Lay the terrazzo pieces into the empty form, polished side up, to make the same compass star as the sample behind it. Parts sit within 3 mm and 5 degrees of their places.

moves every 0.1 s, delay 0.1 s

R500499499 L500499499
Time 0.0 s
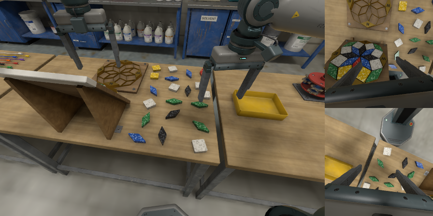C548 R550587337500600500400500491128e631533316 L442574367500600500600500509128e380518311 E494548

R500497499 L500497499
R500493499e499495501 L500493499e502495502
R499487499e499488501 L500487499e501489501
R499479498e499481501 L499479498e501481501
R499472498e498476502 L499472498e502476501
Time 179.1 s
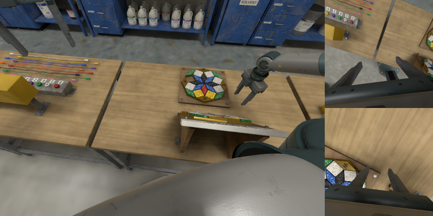C557 R616668369499600500520500402070e649557306 L411571351500600500594500533128e363515281 E480557

R548499438500502500500
R548499438
R548498438499502500500e517483444
R548499438e514483444
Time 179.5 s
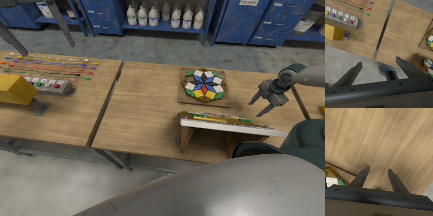C557 R631668350500600501519501402070e656551287 L411571352500600500594500533128e363515282 E480557

R547499438500502500500e511485444
R547499438e508483446
R548499437500502500500e505483449
R548499438e503484449
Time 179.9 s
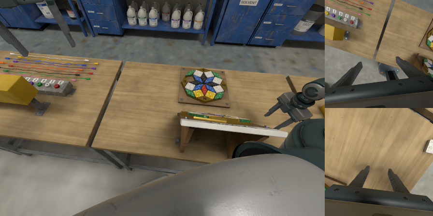C557 R646668331499600501517501401070e660546269 L411571352500600500594500533128e363516282 E480557

R548499438500502500500
R548499438
R548499438500502500500e497486455
R549499438e496491457
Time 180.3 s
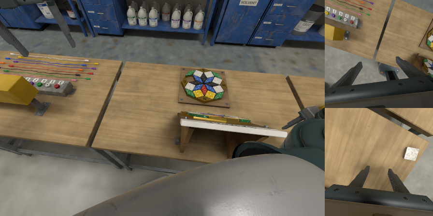C557 R661669312499600501515501401070e660541253 L411571352500600500594500533128e363516282 E480557

R548499439499502499500e495495457
R544503443
R539509450500502500500
R530517460
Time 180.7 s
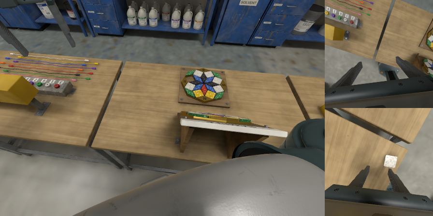C557 R674668295500600500513500401070e659538239 L411571352500600500594500533128e363516282 E480557

R523521470500501500500
R513517482
hold
hold
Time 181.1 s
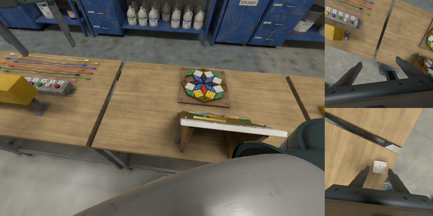C557 R683675284499600500512501401070e658542235 L410571352500600500594500533128e363516282 E480557

hold
hold
R500506499500501500500
R500512499e502511506
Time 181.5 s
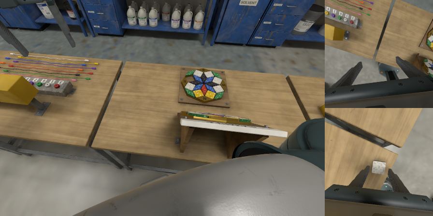C557 R683675284499600500512500401070e658543235 L410571352500600500594500533128e363516282 E480557

R500516499e502514506
R500515500
R499512499
R499508499
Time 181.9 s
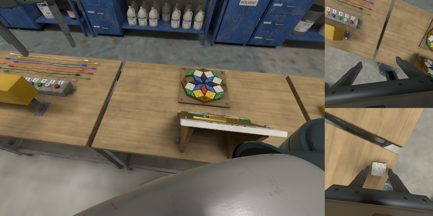C557 R683680284499600500511500401070e659546236 L410571352500600500594500533128e363516282 E480557

hold
hold
hold
R500499499500500499460
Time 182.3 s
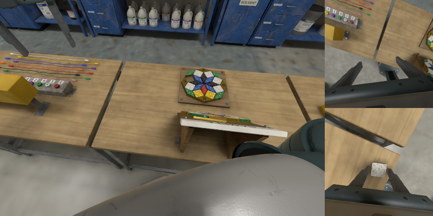C557 R683682284499600500511500401070e659547237 L410571352500600500594500533128e363516282 E480557

R500499499500500499460
R499499499500500500460
R499499499500500500490
R499498499500500500490
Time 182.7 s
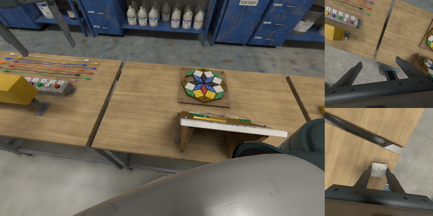C557 R683682284500600500511500401053e659547237 L410571352500600500594500533128e363516282 E480557

R500491499500500500490
R499482500
R495473504
R489468510e498480496
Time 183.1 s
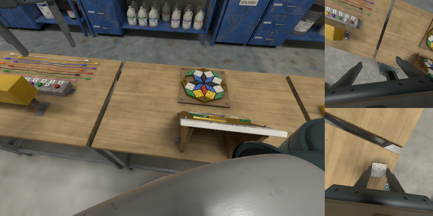C557 R683679284500600500511500401053e659546237 L410571352500600500594500533128e363516282 E480557

R479469520500499500500e499481503
R470474530e500483510
R460481540e502488522
R454487548500498500500e504495531
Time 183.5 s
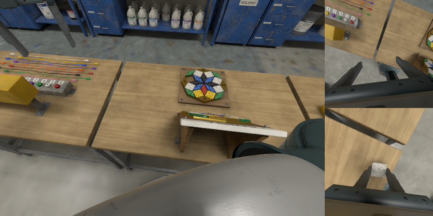C557 R677671291500600500512500401053e659540237 L410571352500600500594500533128e363516282 E480557

R449493552
R447496554
R446498554501499500500e503510544
R446498554501498501500e502514543
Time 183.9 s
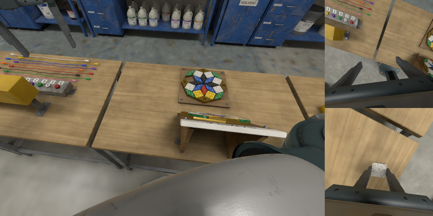C557 R662669307500600499514499401053e660539248 L410572352500600500594500533128e363516282 E480557

R446498555e500517547
R446498555e499518548
R446498554501498500500e496520553
R446498554e494520554
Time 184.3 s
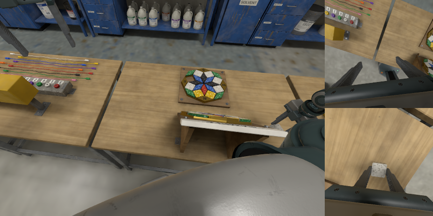C557 R645668325499600500515500401053e661543262 L411571352500600500594500533128e363516282 E480557

R446498554e491519557
R446498554500499500500e488520559
R446498554500499500500e485520559
R446498553500498500500
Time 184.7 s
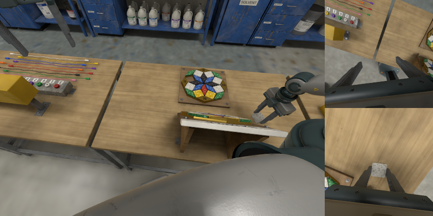C557 R631668340500600500516500401053e659549278 L411571352500600500594500533128e363516282 E480557

R445498553
R445497553501498500500
R445498553
R445498553501498500500
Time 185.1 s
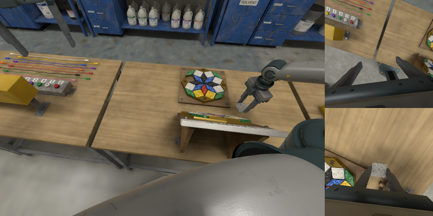C557 R612668360500600500519500402053e653555297 L411571352500600500594500533128e363516282 E480557

R445498553e463515561
R445498553
R446497554501499500500
R446497553501498500500
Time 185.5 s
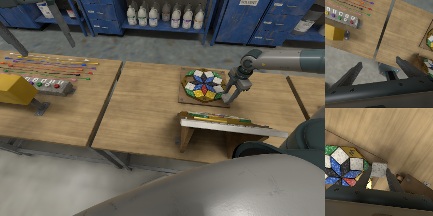C557 R597668375500600500520500402053e643560315 L411571351500600500594500533128e363515281 E480557

R445497553
R445498553501498500500
R445498552e443510550
R445498552501499500500
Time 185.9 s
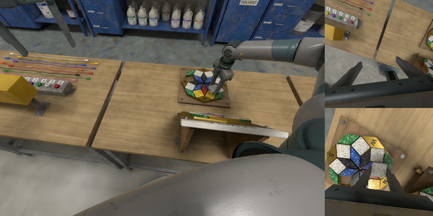C557 R581668392500600500522500402053e629564331 L411571351500600500594500533128e363515281 E480557

R444497552501499500500
R445497552501498500500
R449499547
R455502542501498500500
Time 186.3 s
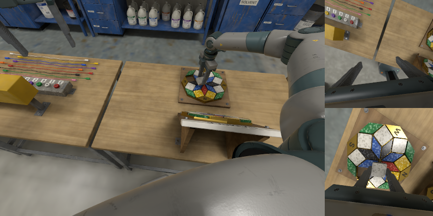C557 R562668411500600500523500403053e611567345 L411571351500600500594500533128e363515281 E480557

R464506532
R474508523501499500500
R484507513
hold
